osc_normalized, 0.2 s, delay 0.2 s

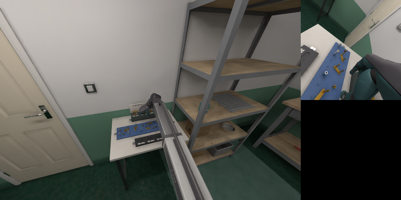R 734 303 158, 12 -3 -99, -11 99 -5, 27, tips 15 16 122, 15 79 123, 6 36 87, -8 31 78, -18 32 70. Base. Camera 43 180 783, 84 8 -53, 9 -100 0

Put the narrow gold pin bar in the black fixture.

[-0.066, 0.239, -0.113, 0.012, -0.038, 0.281, 0.42, 0.000, 0.000, 0.000, 0.000, 0.000, 0.000, 0.000, 0.000, 0.000, 0.000, 0.000, 0.000, 0.000, 0.000, 0.000, 0.000, 0.000, 0.000]
